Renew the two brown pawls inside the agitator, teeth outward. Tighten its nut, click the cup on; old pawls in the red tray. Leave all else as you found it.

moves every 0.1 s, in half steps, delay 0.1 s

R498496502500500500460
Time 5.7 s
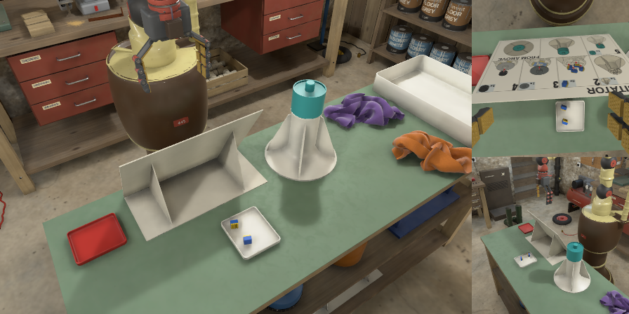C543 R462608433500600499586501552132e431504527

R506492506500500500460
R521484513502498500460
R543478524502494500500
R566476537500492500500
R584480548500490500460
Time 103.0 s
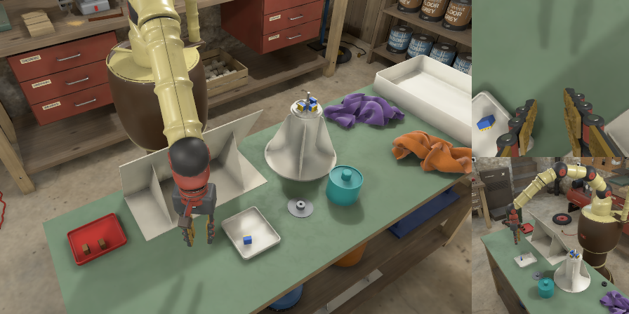C543 R479688381499600499400499504035e454559466

R590506540500476498500
R576506537500480498500
R557506529500486498500
R541506524500492498500
R525502517500494500500
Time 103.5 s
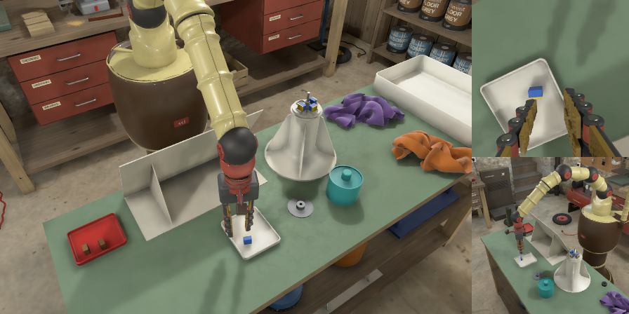C543 R499690390499600499401499486035e463560469

R515500511
R506498506
hold
hold
hold
hold
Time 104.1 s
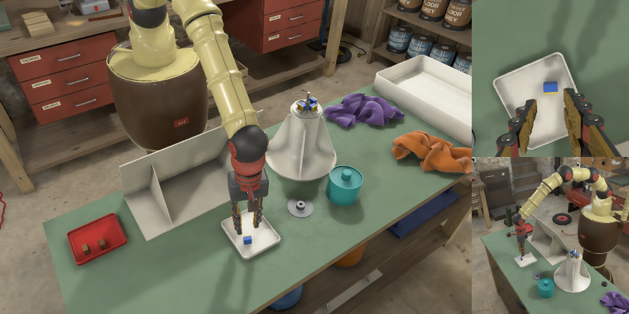C543 R504691392499600499401499483035e465560470

hold
R496496500
hold
R496496500
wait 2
R498514502
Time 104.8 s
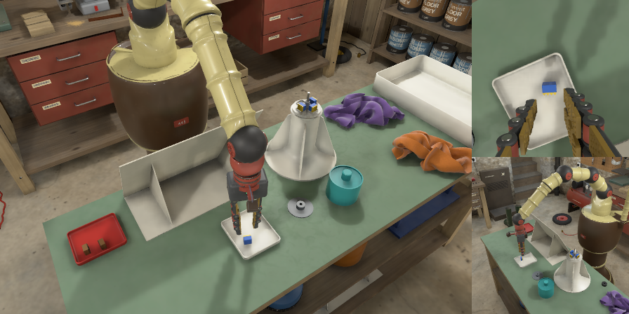C543 R503691392499600499401499483035e465560470

R498530502
R496540504
R498534502500500498500
R498526502
R498514500
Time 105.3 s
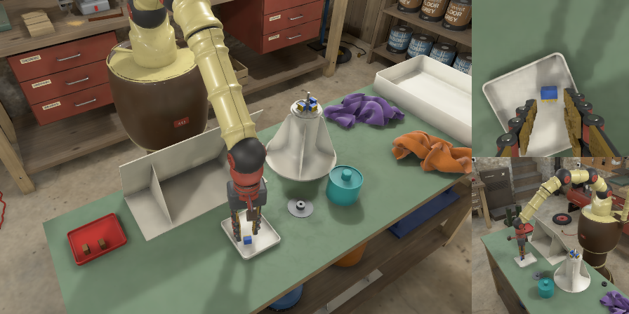C543 R503700392500600500401500483035e466565468

R498506502
hold
hold
R498496502500500500465
hold
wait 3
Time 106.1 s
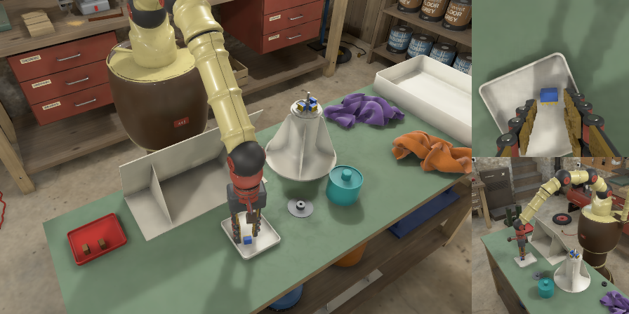C543 R503702392500600500401500483035e466567467

hold
hold
hold
hold
hold
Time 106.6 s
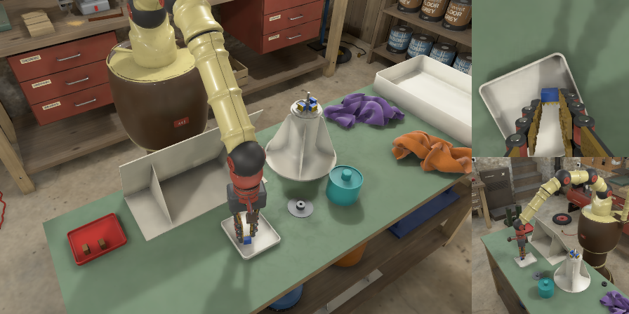C543 R503702392500600500401500483021e466567467

hold
hold
R498480500
R500462500
R504448500500498500500
